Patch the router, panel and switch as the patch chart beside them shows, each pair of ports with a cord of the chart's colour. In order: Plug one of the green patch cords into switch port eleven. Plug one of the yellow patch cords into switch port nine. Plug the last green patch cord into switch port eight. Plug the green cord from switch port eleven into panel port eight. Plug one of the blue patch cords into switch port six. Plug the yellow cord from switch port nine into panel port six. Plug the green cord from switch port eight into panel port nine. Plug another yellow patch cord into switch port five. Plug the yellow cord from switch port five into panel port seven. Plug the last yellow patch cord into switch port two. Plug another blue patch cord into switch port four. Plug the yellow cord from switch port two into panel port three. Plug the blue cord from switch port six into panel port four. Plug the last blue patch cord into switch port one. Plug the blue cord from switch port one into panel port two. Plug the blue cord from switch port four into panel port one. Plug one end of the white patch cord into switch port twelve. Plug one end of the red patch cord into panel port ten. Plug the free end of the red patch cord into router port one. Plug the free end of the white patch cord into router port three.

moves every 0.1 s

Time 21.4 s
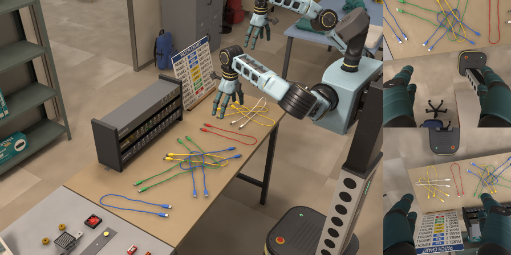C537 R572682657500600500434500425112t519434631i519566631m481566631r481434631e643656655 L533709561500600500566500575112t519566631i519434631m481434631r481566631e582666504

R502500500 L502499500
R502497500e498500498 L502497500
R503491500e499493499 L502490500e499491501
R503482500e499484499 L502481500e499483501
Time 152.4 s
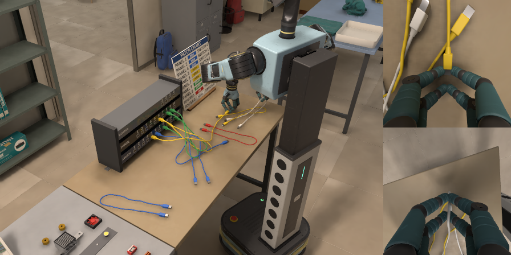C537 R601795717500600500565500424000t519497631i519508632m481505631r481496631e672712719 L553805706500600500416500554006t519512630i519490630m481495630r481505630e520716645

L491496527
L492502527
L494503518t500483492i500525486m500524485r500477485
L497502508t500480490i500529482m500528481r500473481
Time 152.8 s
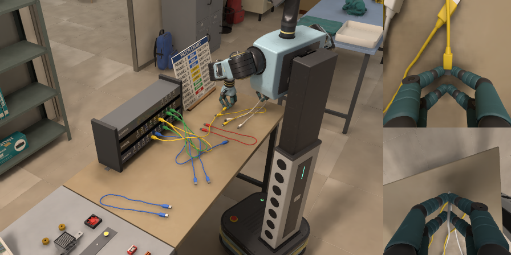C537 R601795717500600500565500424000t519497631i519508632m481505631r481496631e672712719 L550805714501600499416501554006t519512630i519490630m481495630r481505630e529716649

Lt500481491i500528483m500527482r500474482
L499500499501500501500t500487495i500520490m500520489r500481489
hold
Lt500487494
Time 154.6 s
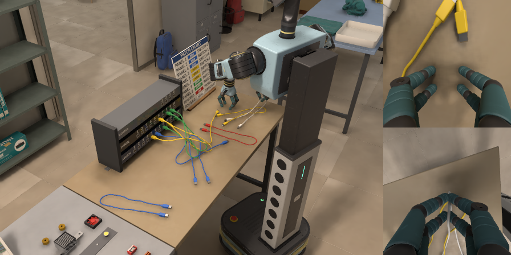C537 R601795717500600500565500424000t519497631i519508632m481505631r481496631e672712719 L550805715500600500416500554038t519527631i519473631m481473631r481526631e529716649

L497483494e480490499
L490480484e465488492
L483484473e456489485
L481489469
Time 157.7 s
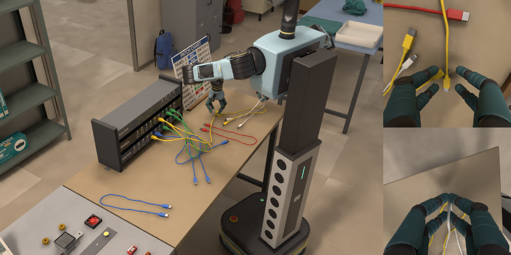C537 R601795717500600500565500424000t519497631i519508632m481505631r481496631e672712719 L531798692500600500405500533029t519523631i519477631m481477631r481523631e498711630

L503501504497500506500t500486495i500521492m500521492r500479492
L503501504497500506500t500495499i500509498m500508498r500492498
L501502502t500485494i500523490m500522490r500478490
L499506499t500505503i500491504m500492504r500508504
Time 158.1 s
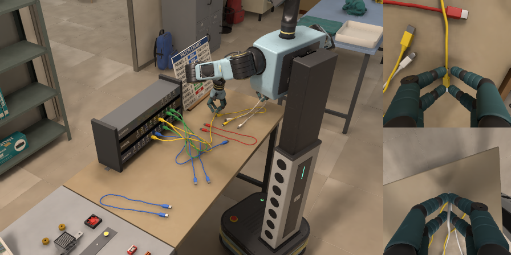C537 R601795717500600500565500424000t519497631i519508632m481505631r481496631e672712719 L532799693494600497406496533000t519510627i519495626m481493626r481507626e501711634

L499512498i500490504
L499515498m500488505r500512505
L499514498e506504503
L500510499
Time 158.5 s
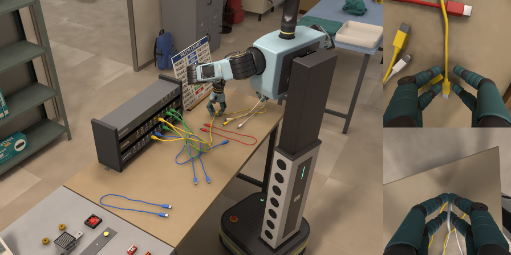C537 R601795717500600500565500424000t519497631i519508632m481505631r481496631e672712719 L532804693494600497406496533020t519518631i519482631m481482631r481518631e503713634

L500506499
L500503498
Lm500499500
hold
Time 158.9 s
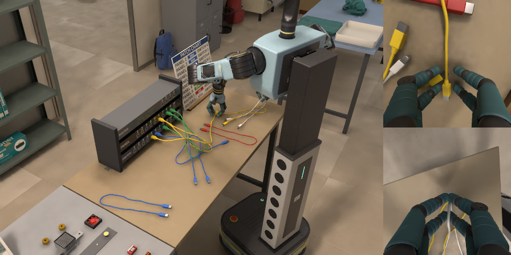C537 R601795717500600500565500424000t519497631i519508632m481505631r481496631e672712719 L532805693494600497406496533020t519518631i519482631m481482631r481518631e504713635

Lm500498500
L500500499
Lt500494500i500505500m500504500r500495500
hold
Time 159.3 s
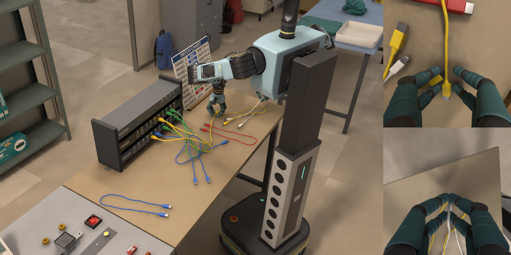C537 R601795717500600500565500424000t519497631i519508632m481505631r481496631e672712719 L532805693494600497406496533017t519516631i519483631m481483631r481517631e504713635

Lt500494500i500506500r500495500
Lt500494500i500506500m500505500r500495500
Lt500494500i500506500m500502500r500499500
Lt500494500i500506500m500499500
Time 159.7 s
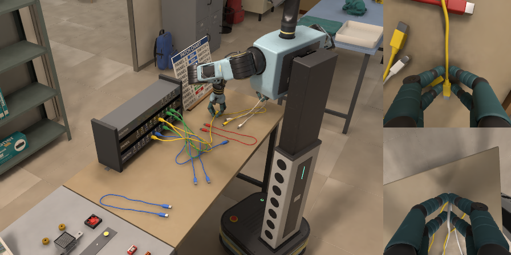C537 R601795717500600500565500424000t519497631i519508632m481505631r481496631e672712719 L532805693495600497406496533003t519509631i519489632m481485631r481514632e504713635

Lt500494500i500506500m500499500
Lt500494499i500502499
Lt500493499
Lt500491496i500514494m500511496r500488496
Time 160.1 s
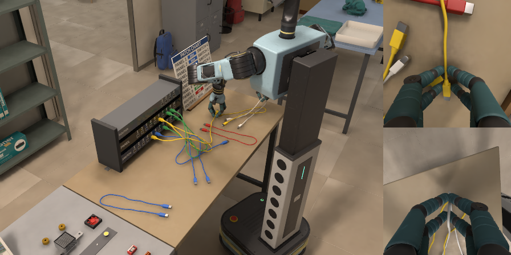C537 R601795717500600500565500424000t519497631i519508632m481505631r481496631e672712719 L532805693494600497406496533001t519506632i519488632m481485631r481514631e504713635

Lt500480488i500532481m500528485r500471484
Lt500472479i500544467m500540472r500460471
Lt500476484i500538475m500533480r500466478
hold
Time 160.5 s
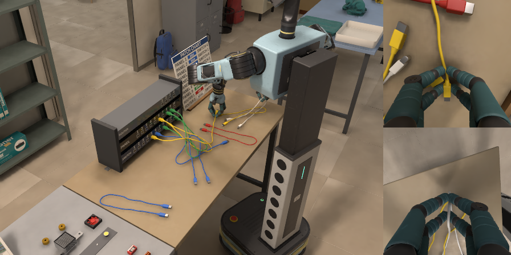C537 R601795717500600500565500424000t519497631i519508632m481505631r481496631e672712719 L532805693494600497406496533000t518505631i519490631m481488630r481512631e504713635

Lm500531481
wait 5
L500498500
L501492504502500497500
L503486508504499494500
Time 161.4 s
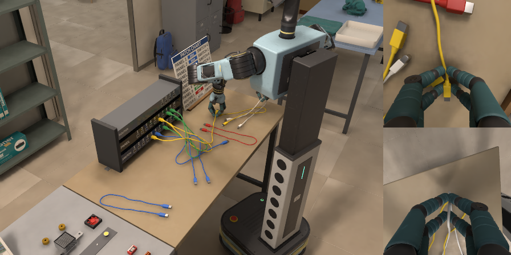C537 R601795717500600500565500424000t519497631i519508632m481505631r481496631e672712719 L532804694495600497406496533000t518505631i519490631m481488630r481512631e504713635

L503487507t500481489i500530483m500524487r500473485
L501492504t500484491i500526486m500521490r500477488
hold
hold
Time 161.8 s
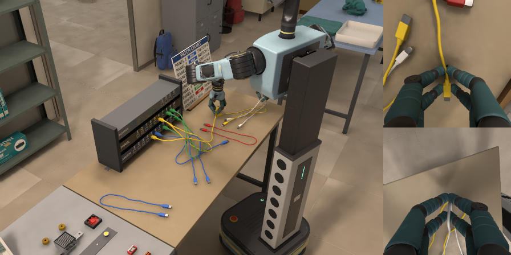C537 R601795717500600500565500424000t519497631i519508632m481505631r481496631e672712719 L532801696500600500405500532000t518505631i519490632m481488630r481512631e502712634

L500499499
L499498497
L493491488500498500500
L485482477500493500500
L476470463500481499500
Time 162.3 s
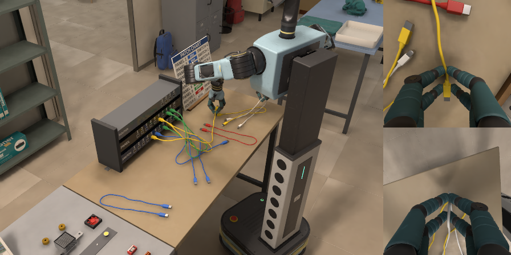C537 R601795717500600500565500424000t519497631i519508632m481505631r481496631e672712719 L530799693499600500404499529000t518505631i519490632m481488630r481512631e499710631

L468462452500468499500t500480489i500531482m500526486r500472485
L464457446500459499500t500478486i500535477m500530482r500468480
L462455443500455500500t500475483i500538473m500534478r500465476e466474436
L461456442499453500500t500472481i500541469m500537474r500461472e473473433
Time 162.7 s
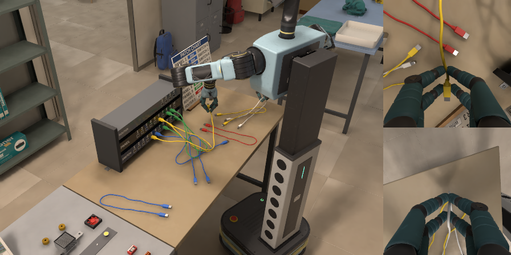C537 R601795716500600500565500424000t519497631i519508632m481505631r481496631e672711719 L519785676500600501401500487000t518505631i519491631m481488630r481512631e485703612

L460459440499453500500t500470479i500544464m500540470r500458468e481473429
L459466438499452499500t500469477i500545462m500541468r500457465e489474424
L457473436499454500500
L452481438499459500500
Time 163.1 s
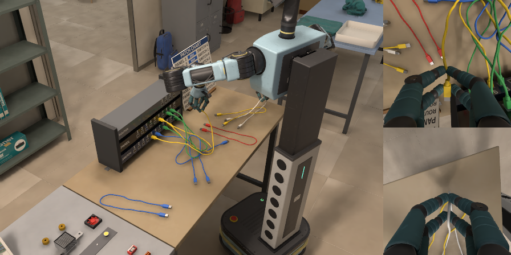C537 R601795716500600500565500424000t519497631i519508632m481505631r481496631e672712719 L504772655500600501423501436000t518505631i519491631m481489630r481512631e481694585

L446487444499467500500
L438495458499480500500
L434503473499490500500t501471480i500542467m500538472r500460470
L444512486t501476484i500536474m500532479r500465477
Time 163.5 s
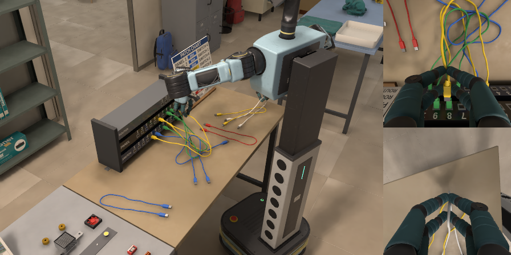C537 R601795716500600500565500424000t519497631i519508632m481505631r481496631e672712719 L487770640500600501444501417000t518505631i519491631m481489630r481512631e484688567

L459519493t501477485i500535476m500531480r500467478
L479516497t500474482i500539471m500534476r500463474
L492509499t500471480i500542467m500538472r500460470
Lt500469477i500544462m500541468r500457465
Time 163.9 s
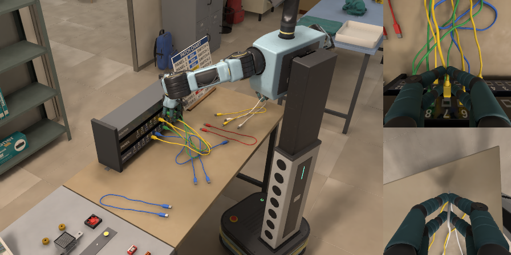C537 R601795717500600500565500424000t519497631i519508632m481505631r481496631e672712719 L473775638500600500446500416000t518505631i519491631m481489630r481512631e484689568

Lt501473482i500540470m500536475r500462473
Lt501478487i500533479m500529483r500469481
Lt501484491i500525486m500521490r500477488
Lm500520490
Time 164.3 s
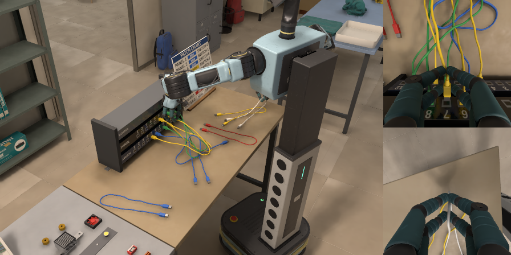C537 R601795716500600500565500424000t519497631i519508632m481505631r481496631e672712719 L473775638500600500446500416000t518505631i519491631m481488630r481512631e484689568

L501499500
L502499500m500521489
hold
hold
hold
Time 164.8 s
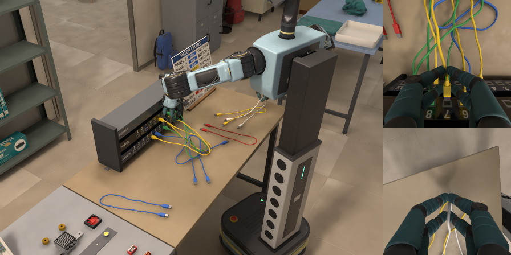C537 R601795716500600500565500424000t519497631i519508632m481505631r481496631e672712719 L473775638500600500445500416000t518506631i519491631m481488630r481512631e484689568

L498500502
L496500503
L494500504
L493500505
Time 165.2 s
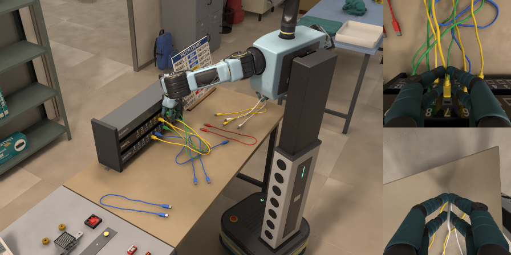C537 R601795716500600500565500424000t519497631i519508632m481505631r481496631e672712719 L472776639500600500445500416000t518506631i519491631m481488630r481512631e484690569

L492499506
L491499506
L490498507
L489498507t500480489i500530482m500525486r500472484
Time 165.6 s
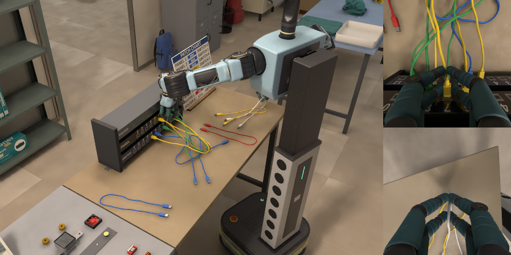C537 R601795716500600500565500424000t519497631i519508632m481505631r481496631e672712719 L469776641500600500445500416000t518506631i519491631m481488630r481512631e483691572

L491498506t500477486i500534478m500530482r500468480
Lt500475484i500537474m500533478r500464476
L495499503t500472481i500540469m500537474r500461472
L498498501t500470478i500543464m500539469r500458467
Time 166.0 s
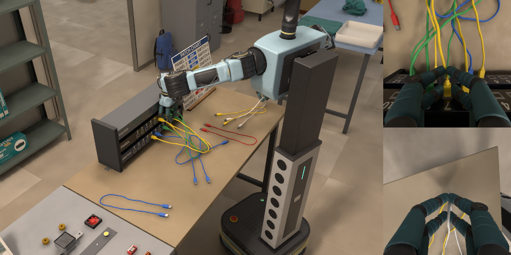C537 R601795716500600500565500424000t519497631i519508632m481505631r481496631e672712719 L468776641501600499445500416000t518505631i519491631m481489630r481512631e483691573

Lt500469477i500544462m500541468r500457465
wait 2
L499498501
hold
Lt501469478i500544463m500540469
L500499500t501478485i500534475m500531479r500466476
L501499500t501498496i500511493m500511494r500487493
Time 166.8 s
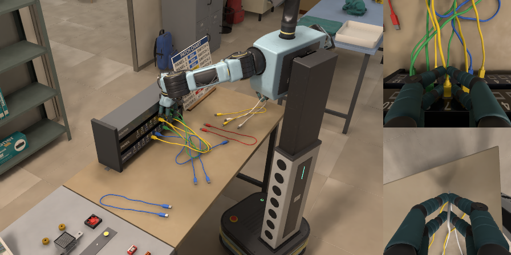C537 R601795716500600500565500424000t519497631i519508632m481505631r481496631e672712719 L468776641500600500446500416000t518505631i519492631m481489630r481512631e483691572

Lt500512500i500492500m500494501r500505500
L502499499t500514500i500488500m500491501r500507500
L504499497t500514501i500486501m500491501r500507500
L507500496t500507501i500491501m500490502r500507500
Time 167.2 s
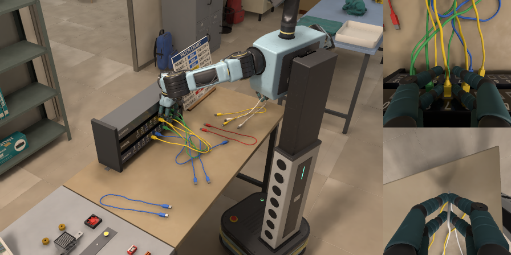C537 R601795716500600500565500424000t519497631i519508632m481505631r481496631e672712719 L469776641500600500446500416019t519518631i519483631m481486630r481516630e483691572

L509500494t500501500i500497500m500490502
L510501493i500501500m500490502r500507501
Lt500498500m500489502
L505501497m500489503r500507502
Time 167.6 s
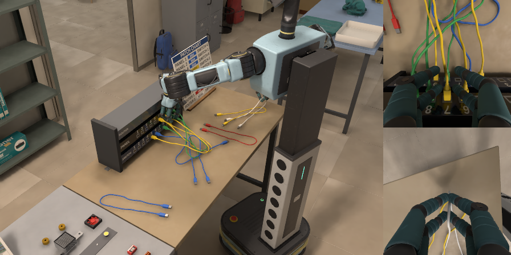C537 R601795716500600500565500424000t519497631i519508632m481505631r481496631e672712719 L471776640500600500446500416023t519520631i519480631m481483630r481518630e483690570

hold
Lm500491502
hold
Lt500495500i500505500m500502501r500497501
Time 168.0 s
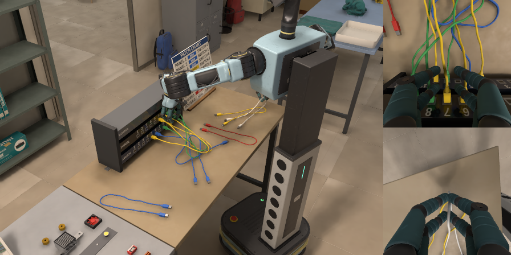C537 R601795716500600500565500424000t519497631i519508632m481505631r481496631e672712719 L472776639500600500446500416022t519519631i519481631m481479631r481521631e484690570

Lm500505500r500495500
Lt500495500i500505500m500505500
Lt500495500i500505500m500507499r500493499
Lt500495500i500505500m500506500r500494500
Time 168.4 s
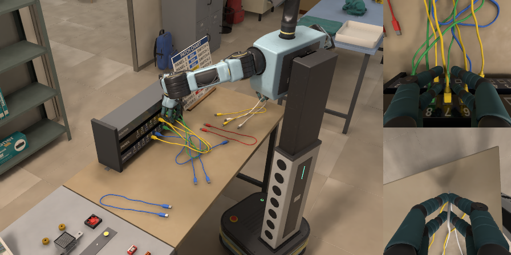C537 R601795716500600500565500424000t519497631i519508632m481505631r481496631e672712719 L472776639500600500445500416011t519513631i519486631m481484631r481517631e484690570

Lt500495500i500505500m500506500r500494500
Lt500495500i500505500m500505500r500495500
Lt500495500i500505500m500506500r500500499
Lt500495500i500505500m500501500
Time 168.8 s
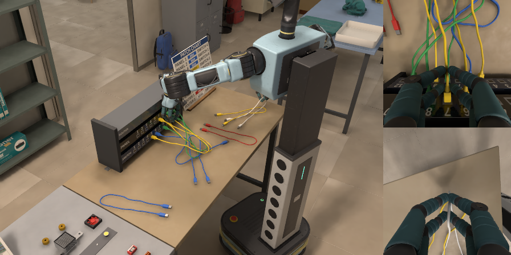C537 R601795716500600500565500424000t519497631i519508632m481505631r481496631e672712719 L472776639500600500445500416002t519508631i519490632m481488632r481513632e483690570

Lt500494499i500506499
Lt500493499i500508499m500500499
Lt500492496i500511495m500511496r500491497
Lt500484491i500524487m500523489r500479491
Lt500481489i500528483m500526486r500476488
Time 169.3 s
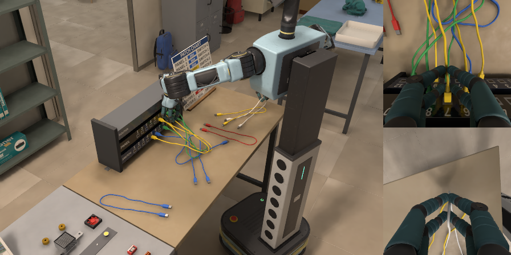C537 R601795716500600500565500424000t519497631i519508632m481505631r481496631e672712719 L472776639500600500445500416001t519508632i519490633m481491631r481512630e483690570

Li500527485
Lt500481490r500478489
Lm500523487
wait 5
L498499501
L496499502
L494499504t500478488i500531481m500528484r500474486
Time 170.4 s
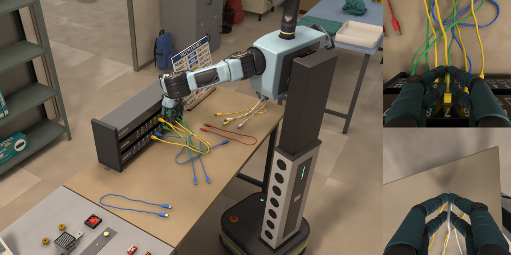C537 R601795716500600500565500424000t519497631i519508632m481505631r481496631e672712719 L472776639500600500445500416001t519508632i519491632m481492631r481511630e483690570

L492499505t500475485i500535476m500532479r500470482
Lt500472483i500539472m500535475r500466478
Lt500470480i500542467m500538470r500463473
L497499501t500468477i500544462m500541465r500460469
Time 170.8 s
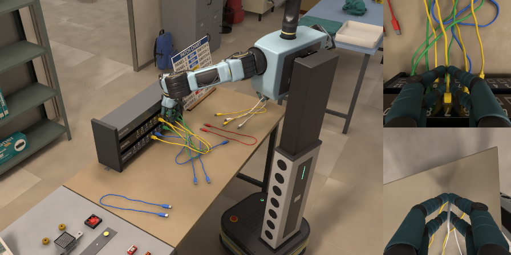C537 R601795716500600500565500424000t519497631i519508632m481505631r481496631e672712719 L471776640500600499445500416001t519507632i519491632m481492631r481510630e483691571

L500499499t500466476i500546460m500542463r500459467
hold
hold
L500498500
